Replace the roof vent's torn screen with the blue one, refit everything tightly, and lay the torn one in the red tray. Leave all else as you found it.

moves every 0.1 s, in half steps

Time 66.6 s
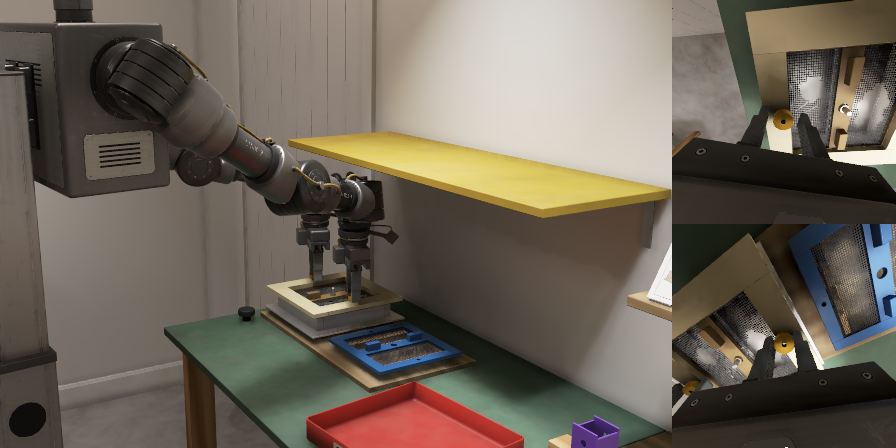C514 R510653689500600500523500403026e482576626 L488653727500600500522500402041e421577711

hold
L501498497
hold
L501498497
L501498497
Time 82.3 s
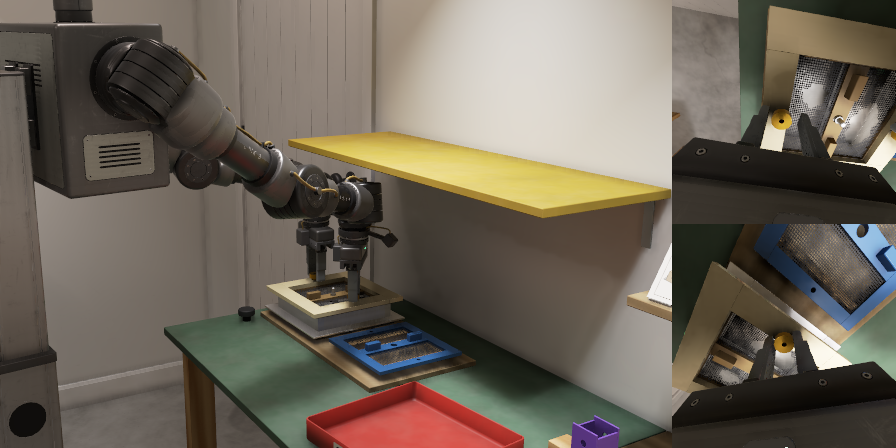C514 R510652689500600500483500401025e481578625 L489652727500600501543501410041e421578710

hold
hold
L500498500
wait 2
R500500500500500500500
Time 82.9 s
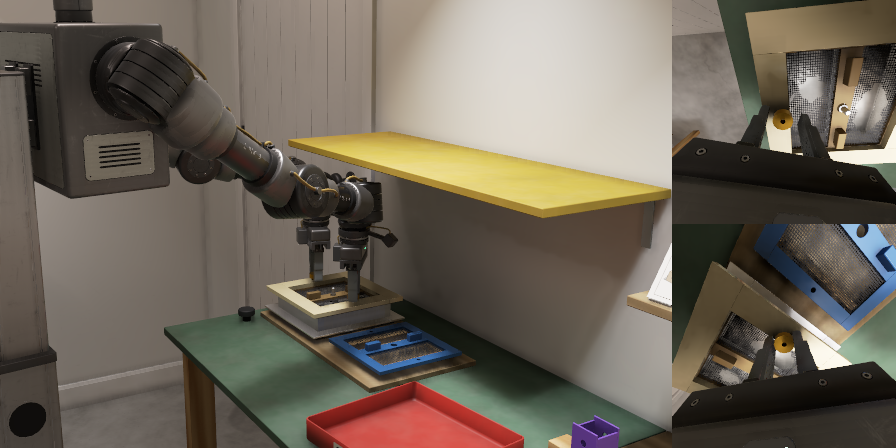C514 R510652689500600500483500401025e481578625 L488652727500600500522500403041e422576711

hold
hold
hold
R500500500500500500500
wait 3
R500500500500500500516 L500500500500500500460
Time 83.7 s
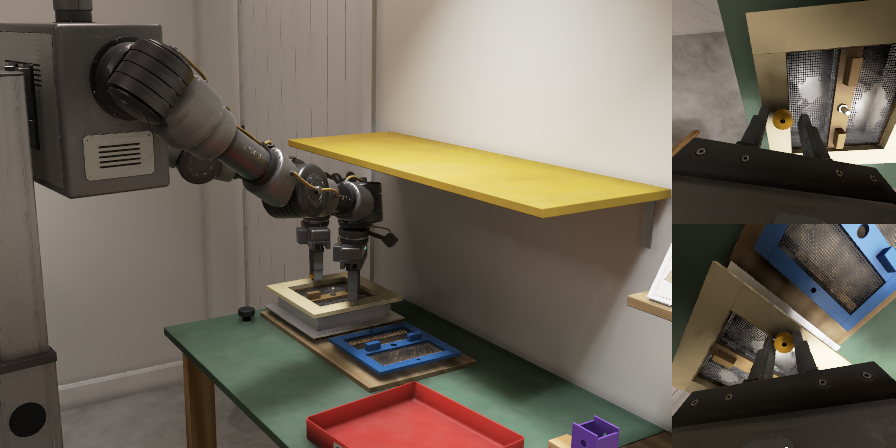C514 R510652689500600500484500401025e481578626 L488652727500600500523500403041e422576711

hold
hold
hold
R500498500500502500500
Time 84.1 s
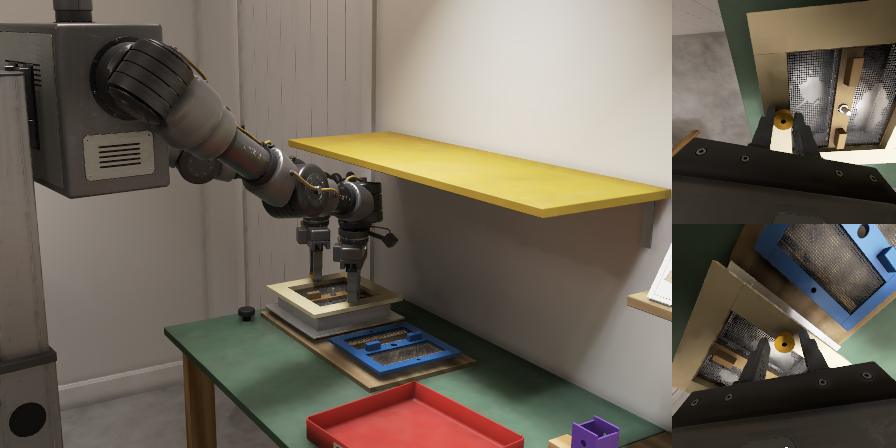C514 R510652689500600500484500401041e481578626 L488652727500600500523500403026e422576711

R499500498500534500500 L502500499500472500500
R499500498500578500500 L502500499499432498500
R498502497500610500500 L502500499501400497500
R499500498500620500500 L501500497502388499500
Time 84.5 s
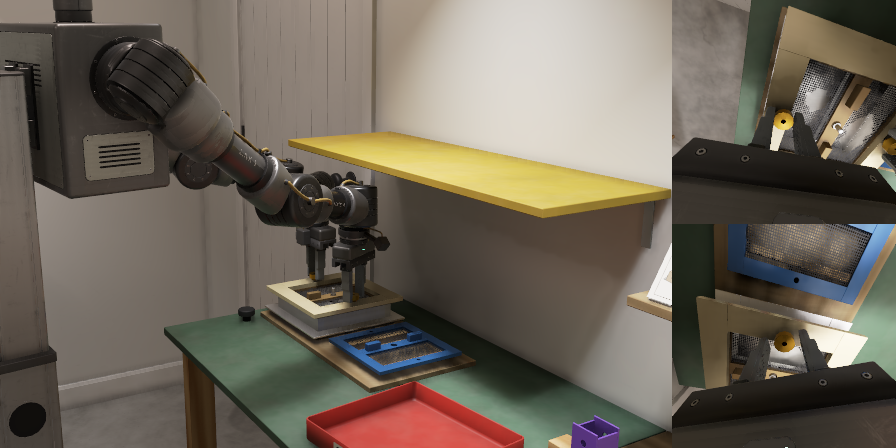C514 R510652689500600500446500416041e478582624 L488652727500600500555500416026e420579710

R499502498500622500500 L501500497500386500500e484540468
R500500500500620500500 L502500496500386500500
R499500498500620500500 L502500496500386500500
R500500500499620498500 L502500496500386500500
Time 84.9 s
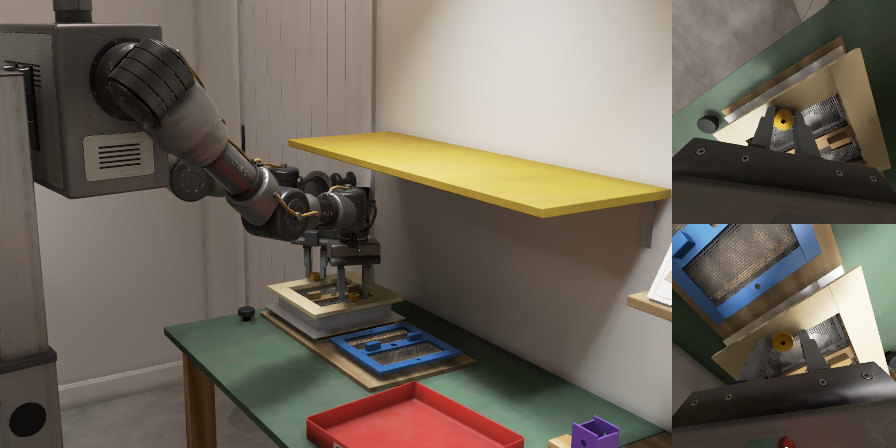C514 R510652689500600500401500490041e472587623 L488652727499600500599501485026e417586704

R502500499499620498500 L501500497500386500500
R500500500500620500500 L501500497500388500500
R500500500500588500500 L502500496501416497500
R500502500500544500500 L503500498501456497500
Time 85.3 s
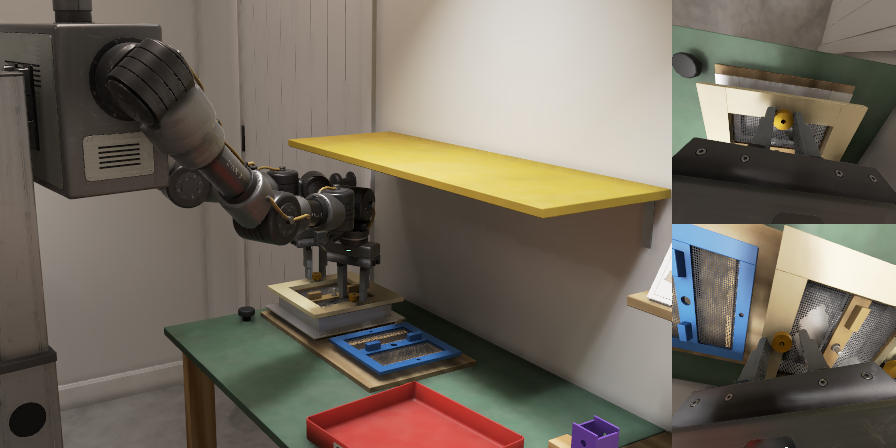C514 R510652689499600500415499552041e468589624 L488652727499600500590501543026e417588700

L503500498
R502500499
R501500497500500500500 L503500498500500500500
hold
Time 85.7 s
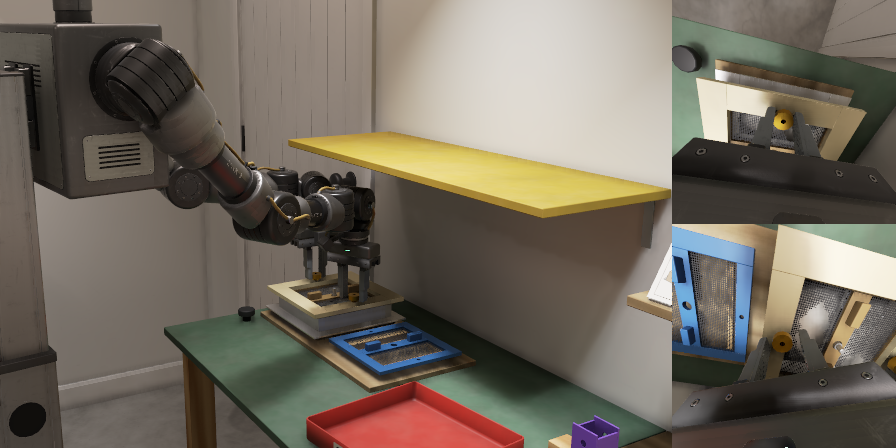C514 R510652689500600500418500557041e468589624 L488652727499600500587500549026e416589700

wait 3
R501500502
hold
R501500502
hold
hold
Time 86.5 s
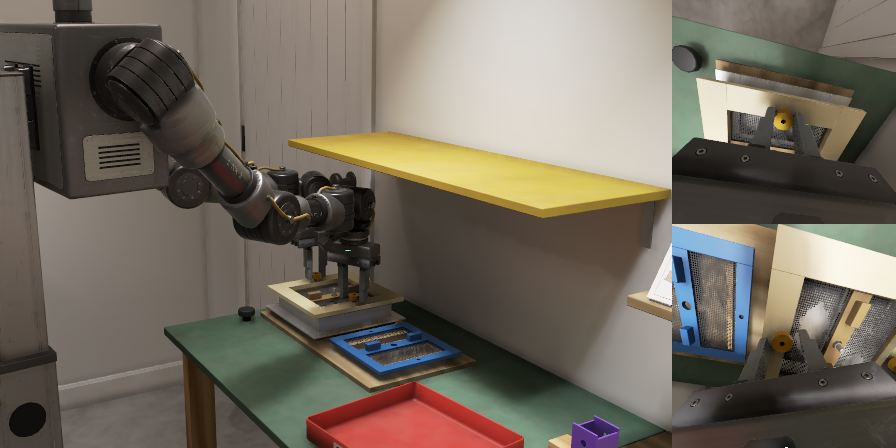C514 R510652689500600500418500557041e468589624 L488652727499600500587501549026e416589700

L500500500500500500500
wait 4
R500500500500500500460 L502500499500500500512
hold
hold
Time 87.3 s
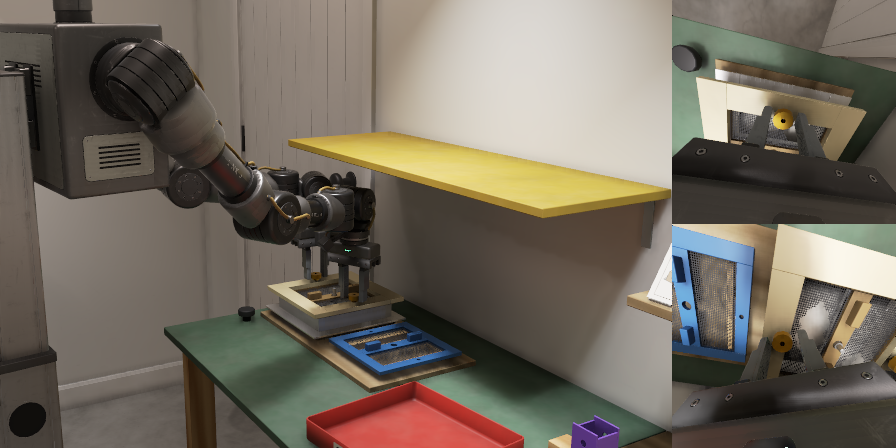C514 R510652689500600500418500557031e468589624 L488652727499600500587501549037e417588700

hold
hold
hold
R500500500500476500500 L500500500499524498500
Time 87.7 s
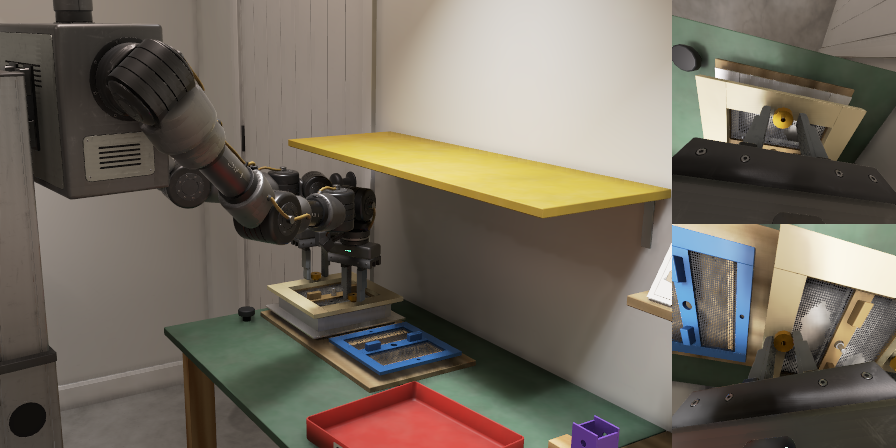C514 R510652689500600500417500556025e468589624 L488652727499600500588501548038e417588700

R500500500500434500500 L500500500499564498500
R500500500500396500500 L500500500500600500500
R500500500500382500500 L500500500500614500500
R500500500500380500500 L502500499500618500500
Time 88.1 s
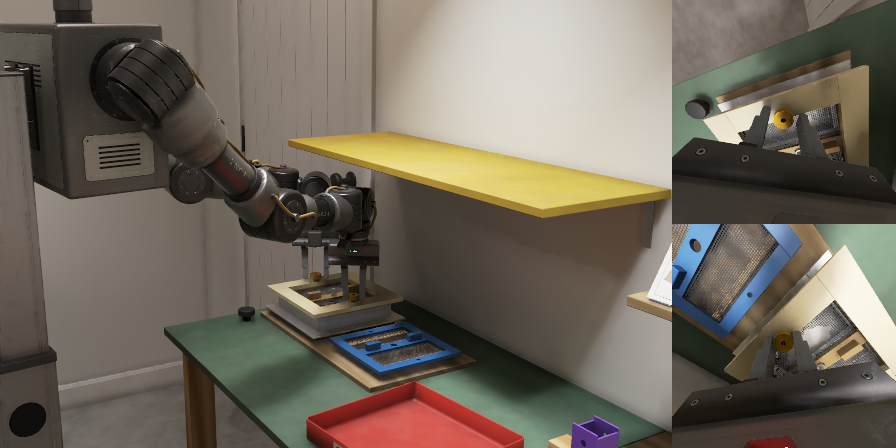C514 R510652689500600500400500495025e471588624 L488652727500600500599500487038e417587703

R500500500500378500500 L502498499500618500500
R502500499500378500500 L500498500500616500500e513472527
R502500499500378500500 L498500501498616501500
R503500501500378500500 L500500500498594501500
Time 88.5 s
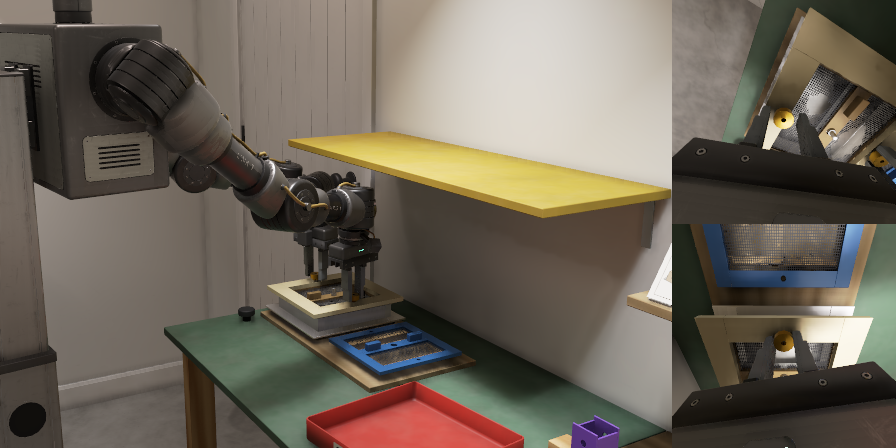C514 R510652689500600500434500425025e476584624 L488652727500600501561501421038e419581709

R503500501500378500500 L500500500500552500500
R503500501500402500500
R503500501500444500500
hold
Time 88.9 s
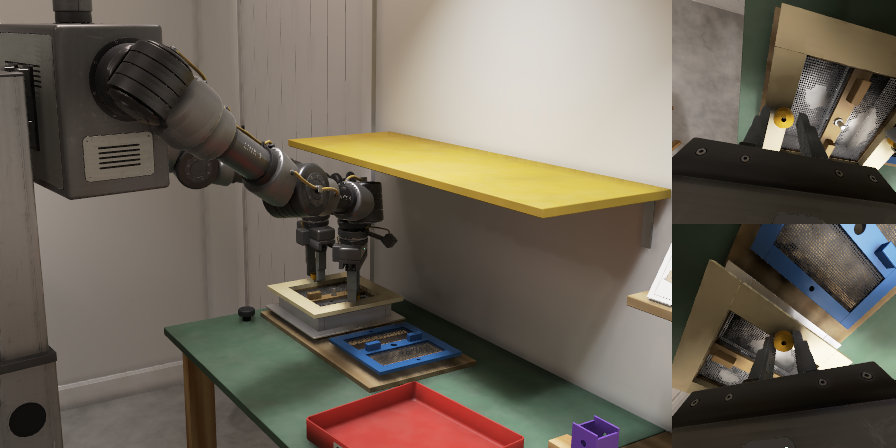C514 R510652689500600500483500401025e481578626 L488652727500600501550501413038e420579710

hold
hold
R503500501500502500516
hold
hold
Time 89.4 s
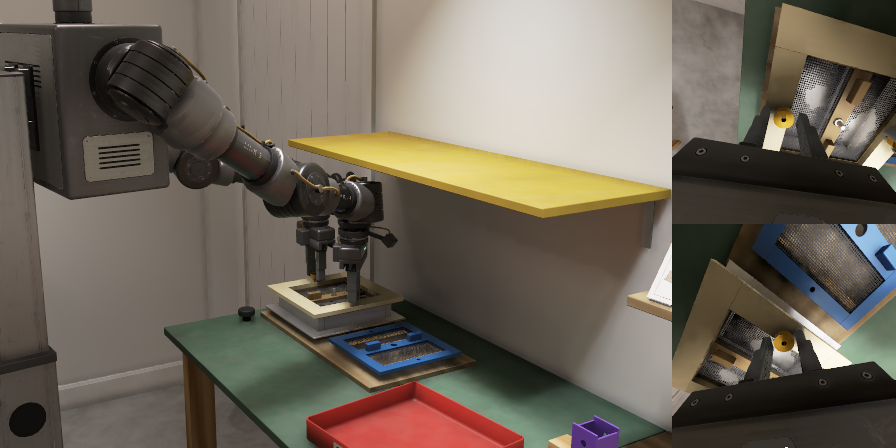C514 R510652689500600500483500401032e482578626 L488652727500600501550500413038e420579710

R500500500500500500500
hold
hold
R500500500500524500500
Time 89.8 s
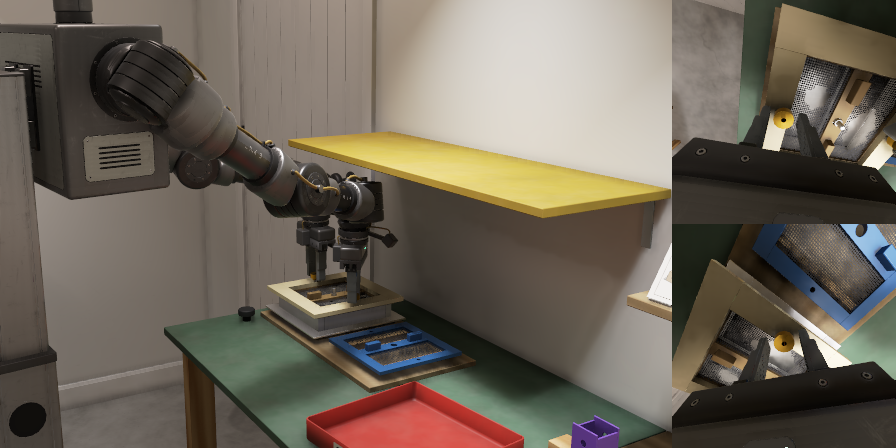C514 R510652689500600500482500402041e482578626 L488652727500600501550500413038e420579710

R500500500500566500500
R500500500500602500500
R500500500500620500500
R500500500500620500500
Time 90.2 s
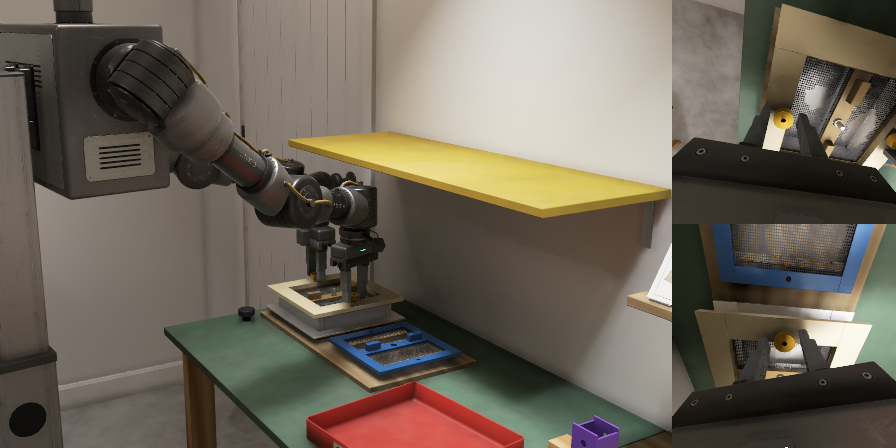C514 R510652689500600500433500426041e478582624 L488652727500600501550501413038e420579710

R500500500499620498500
R500500500499622498500
R498500501499622498500
R497500499500622500500
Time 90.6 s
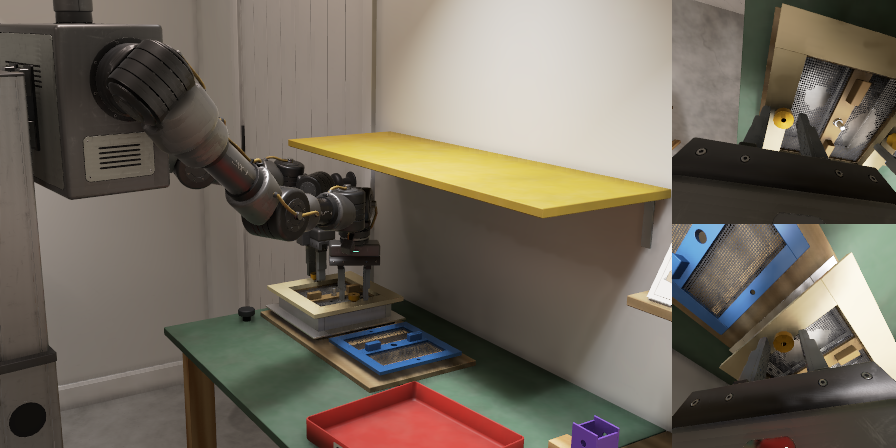C514 R510652689500600500400500506041e472587624 L488652727500600501550500413038e420579710

R500498500502620499500
R499500498500596500500
R500500500499554498500
hold
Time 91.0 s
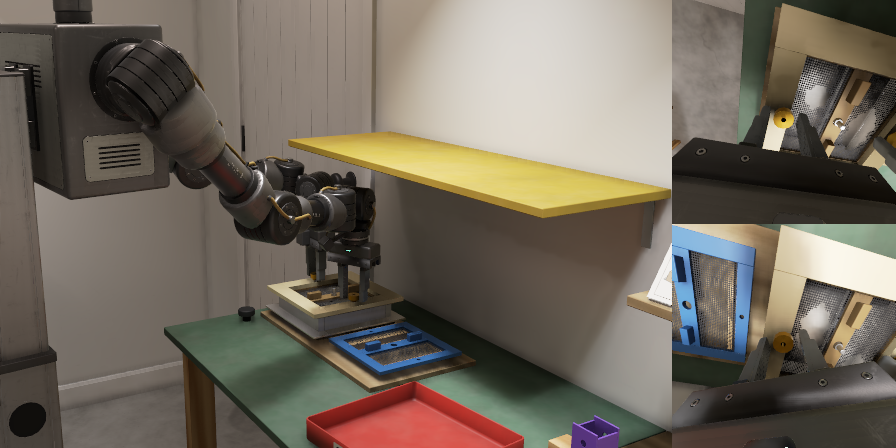C514 R510652689500600500418500557041e469589624 L488652727500600501550501413038e420579710

hold
hold
R500500500500498500460
hold
hold
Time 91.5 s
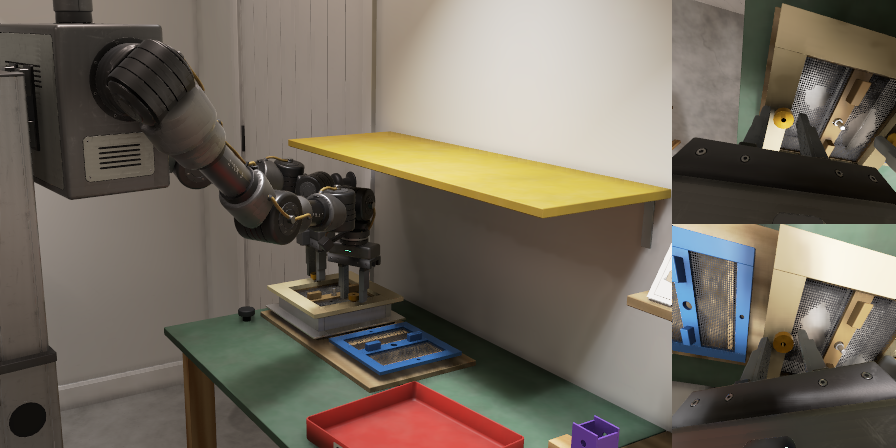C514 R510653689500600500418500557031e469589624 L488652727500600501550501413038e420579710

hold
hold
hold
R500498500500494500500
R500498500500460500500
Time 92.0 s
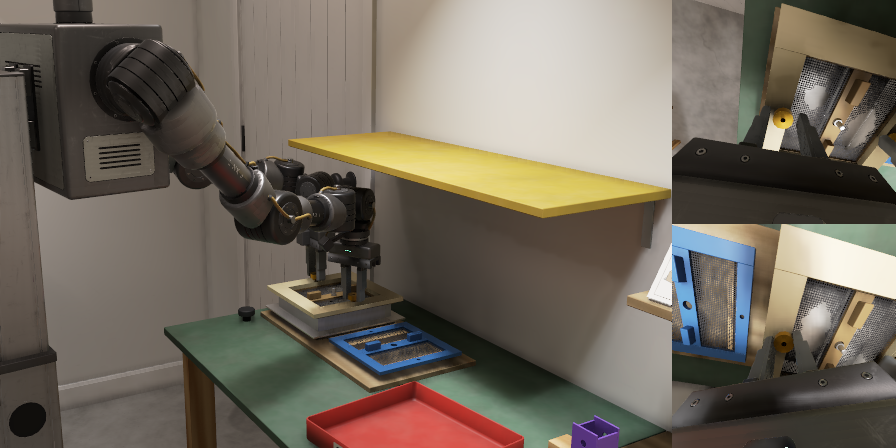C514 R510653689500600500417500556025e469589624 L488652727500600501550501413038e420579710

R500498500500422500500
R500498500500398500500
R500498500500392500500
R500498500500390500500
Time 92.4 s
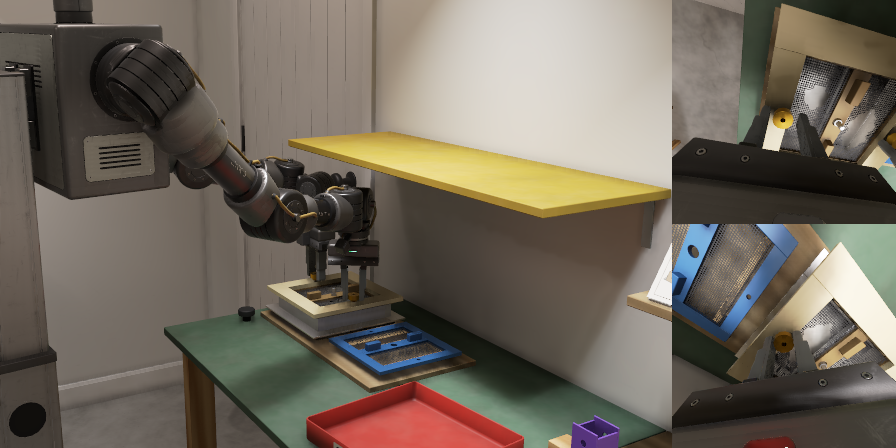C514 R510652689500600500400500501025e472588624 L488652727500600501550501413038e420579710

R500498500500390500500
R500498500500392500500
R500498500500390500500
R502498499500390500500e526472507
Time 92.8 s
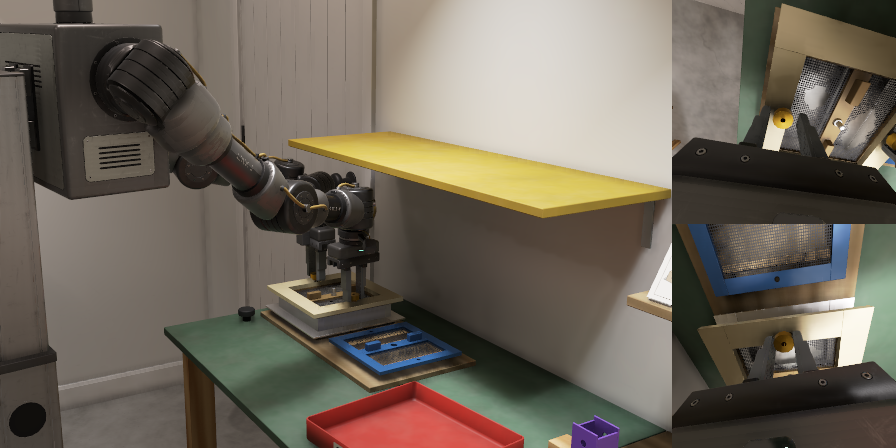C514 R510652689500600500419500442025e477584624 L488652727500600501550500413038e420579710

R502498499500398500500
R502498499500432500500
R502498499500470500500
hold
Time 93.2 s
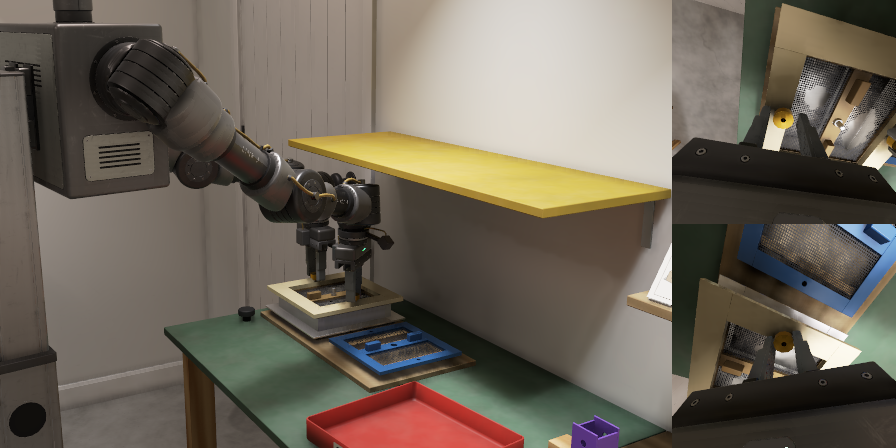C514 R510652689500600500464500407025e480580625 L488652727500600501550500413038e420579710

hold
R500498500500502500516
hold
hold
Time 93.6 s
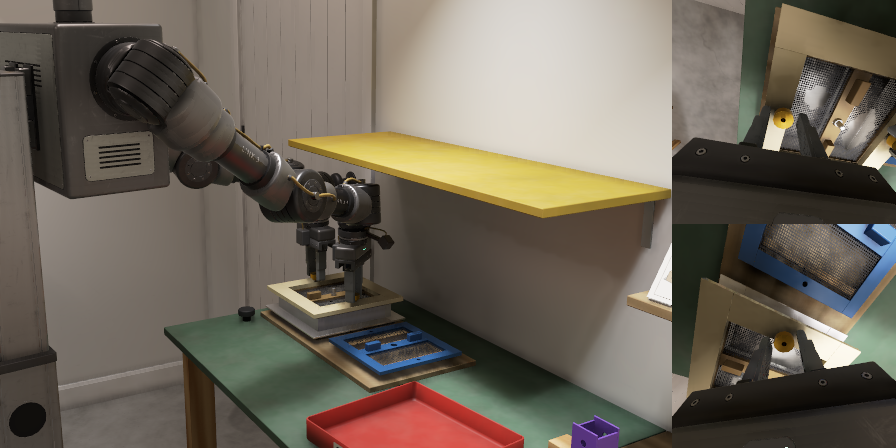C514 R510652689500600500463500407041e480580625 L488652727500600501550500413038e420579710

R500500500
R500500500498506501500
R500500500500538500500
R500500500500576500500
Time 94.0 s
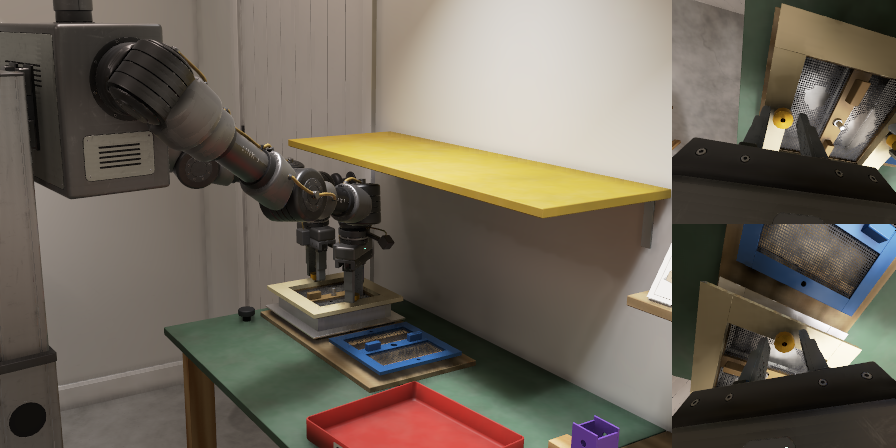C514 R510652689500600500457500410041e480580625 L488652727500600501550501413038e420579710

R499502498500604500500
R500500500500610500500
R500500500500610500500
R498500501500608500500
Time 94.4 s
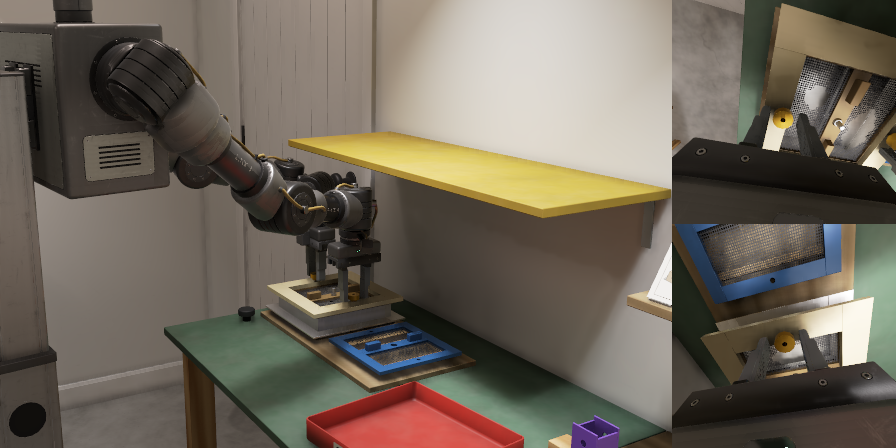C514 R510652689500600500409500459041e475585624 L488652727500600501550501413038e420579710

R498500501500608500500
R499500498499608498500
R500500500499608498500
R500500500499602498500
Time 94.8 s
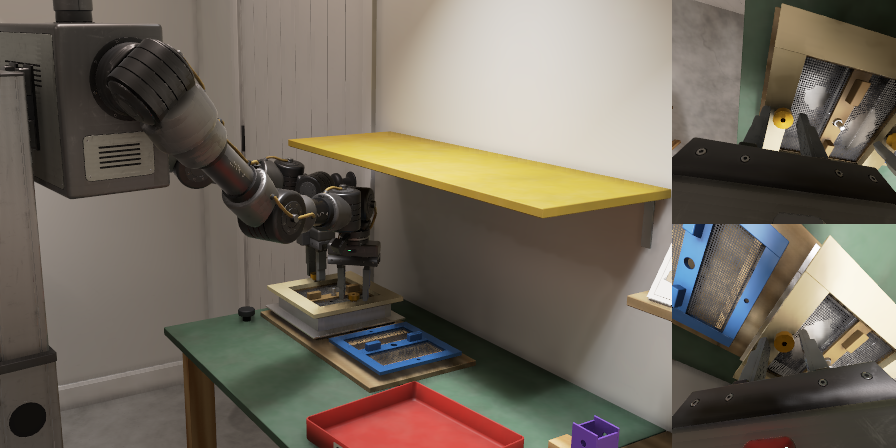C514 R510652689500600500404500529041e470589624 L488652727500600501550501413038e420579710

R500498500500568500500
R500500500500530500500
R500500500
hold
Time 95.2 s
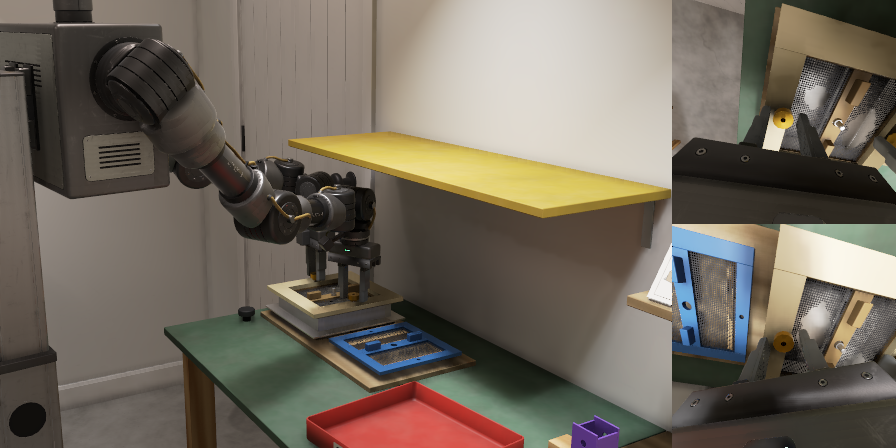C514 R510652689500600500418500557041e469589624 L488652727500600501550500413038e420579710

hold
R500500500500500500460
hold
hold
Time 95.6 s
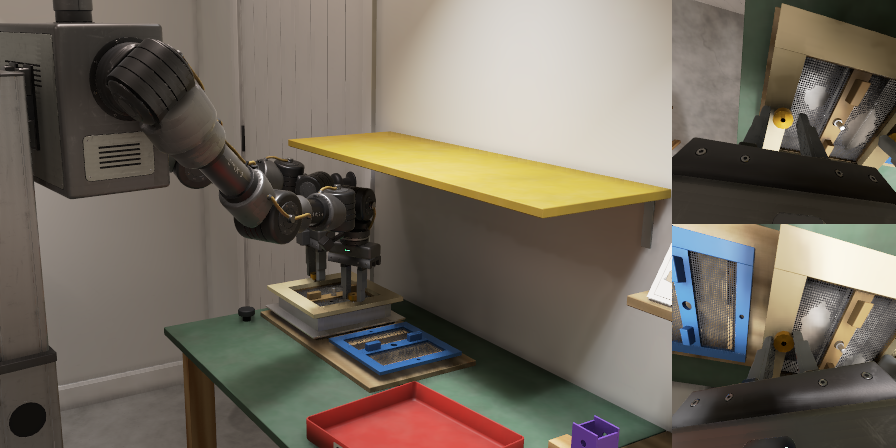C514 R510652689500600500418500557026e469589624 L488652727500600501550500413038e420579710

hold
hold
hold
R500498500500478500500
R500498500500440500500
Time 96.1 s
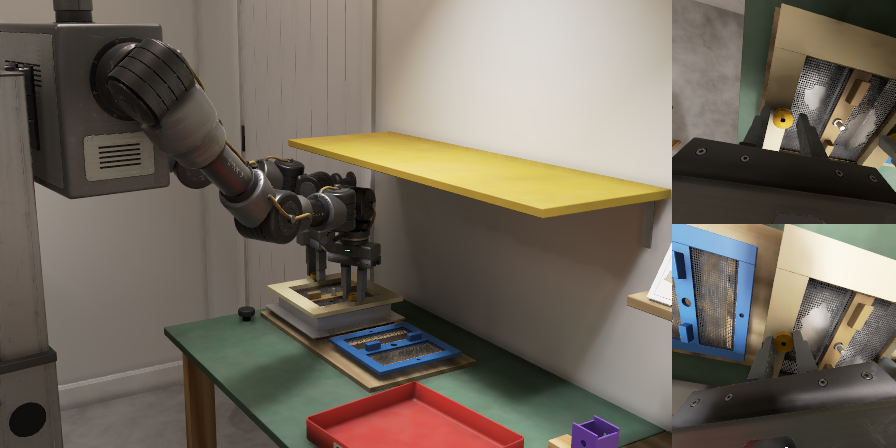C514 R510652689500600500413500550025e469589624 L488652727500600501550500413038e420579710

R500498500500406500500
R500498500500394500500
R500498500500392500500
R502498499500390500500
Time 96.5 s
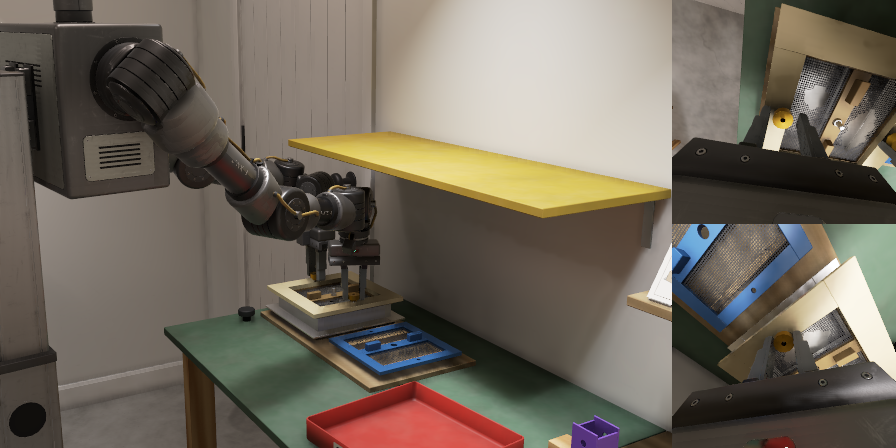C514 R510652689500600500400500492025e472587624 L488652727500600501550501413038e420579710

R502498499500390500500
R502498499500390500500
R502498499500390500500
R502498499500390500500
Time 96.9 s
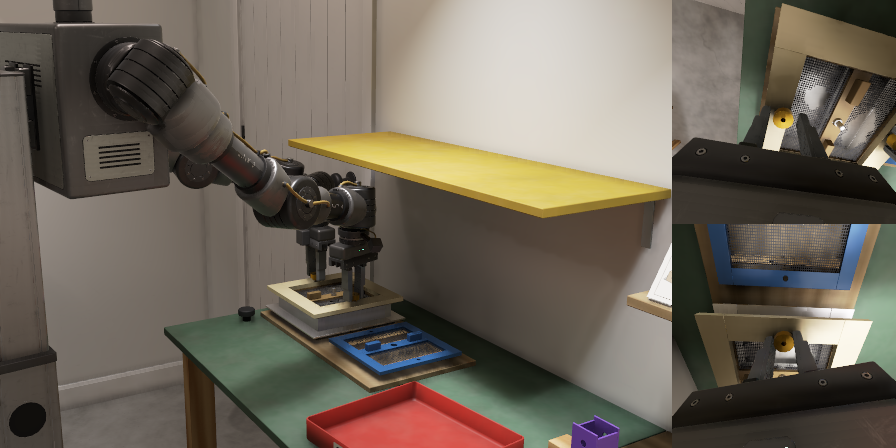C514 R510652689500600500437500423025e477583624 L488652727500600501550501413038e420579710

R502498499500410500500
R502500499500450500500
hold
hold
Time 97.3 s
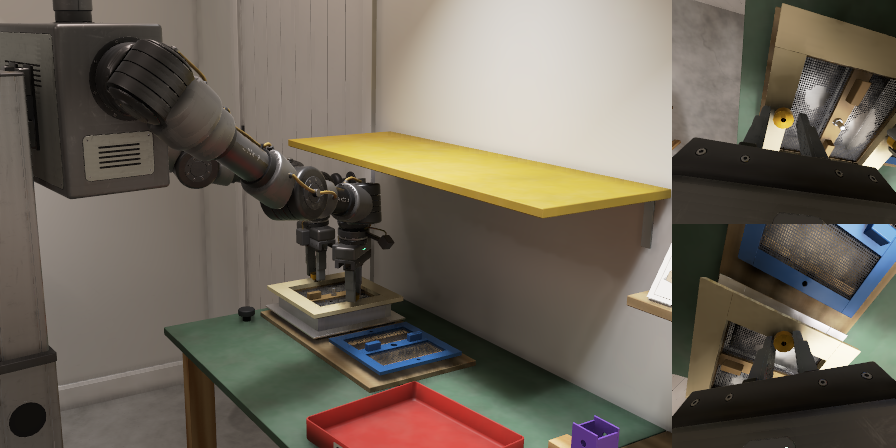C514 R510652689500600500464500407025e481579625 L488652727500600501550500413038e420579710

hold
R502500499500500500515
hold
hold
hold
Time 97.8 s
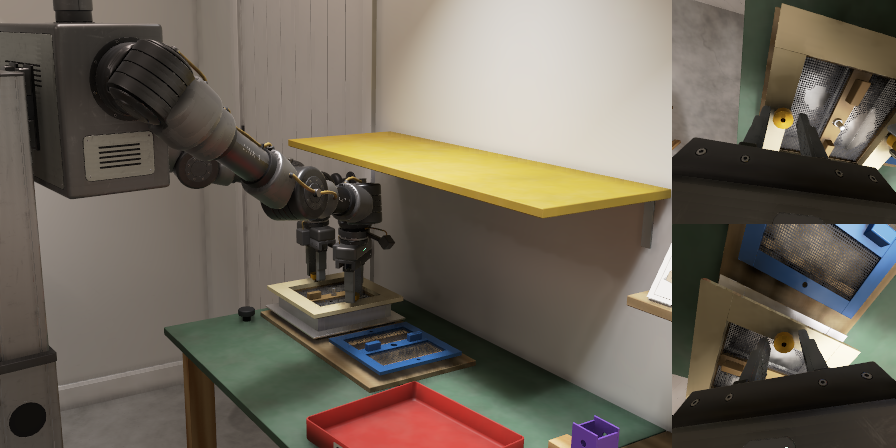C514 R510652689500600500464500407040e481579625 L488652727500600501550500413038e420579710

hold
hold
R498498501500524500500
R498498501500566500500e480526494
R498500501500604500500
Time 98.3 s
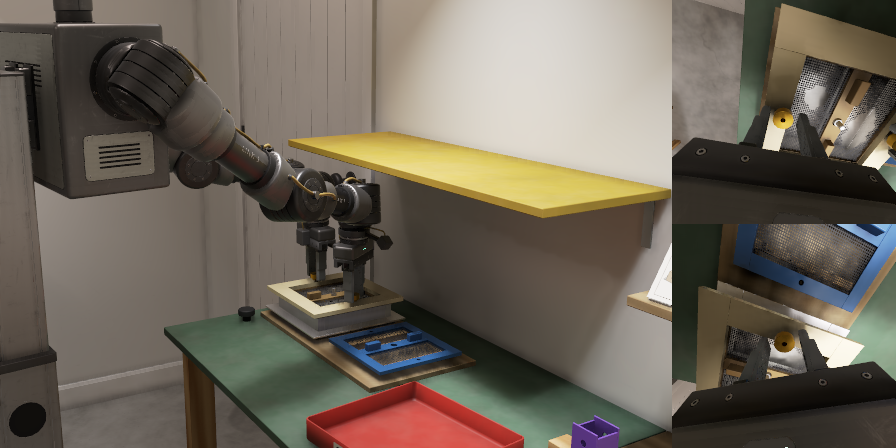C514 R510652689500600500449500414040e479580625 L488652727500600501550501413038e420579710

R500500500500620500500
R502500499500622500500
R500500500500620500500
R500500500499620498500
